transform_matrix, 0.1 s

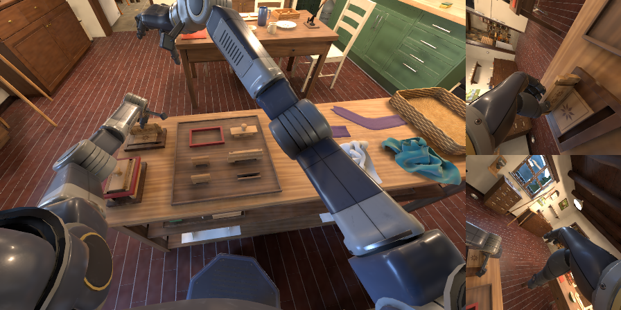R 633 281 453, 40 38 -84, 23 84 49, 96, tips 15 -12 123, 21 106 124, 4 106 125, -13 107 122, -28 104 102. L 683 517 74, -13 43 -89, -98 -17 6, 7, tips 16 -39 124, 22 -61 124, 3 -60 122, -12 -70 122, -27 -73 109. Base. Camera 108 10 672, 59 6 -80, 11 -99 0
right matrix: -0.888 0.225 0.400 0.633 0.383 0.844 0.376 0.281 -0.253 0.487 -0.836 0.453; gripper: 0.096; thumb: 0.015 -0.012 0.123; index: 0.021 0.106 0.124; middle: 0.004 0.106 0.125; ring: -0.013 0.107 0.122; little: -0.028 0.104 0.102
left matrix: 0.131 -0.983 -0.128 0.683 -0.885 -0.174 0.432 0.517 -0.447 0.057 -0.893 0.074; gripper: 0.007; thumb: 0.016 -0.039 0.124; index: 0.022 -0.061 0.124; middle: 0.003 -0.060 0.122; ring: -0.012 -0.070 0.122; little: -0.027 -0.073 0.109
base: 0.000 0.000 0.000

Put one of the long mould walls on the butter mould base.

right matrix: -0.888 0.225 0.400 0.634 0.383 0.844 0.376 0.281 -0.253 0.487 -0.836 0.453
left matrix: 0.131 -0.983 -0.128 0.682 -0.885 -0.174 0.431 0.517 -0.447 0.057 -0.893 0.073; gripper: 0.008; thumb: 0.016 -0.037 0.124; index: 0.022 -0.062 0.124; middle: 0.003 -0.061 0.122; ring: -0.012 -0.072 0.122; little: -0.027 -0.075 0.109
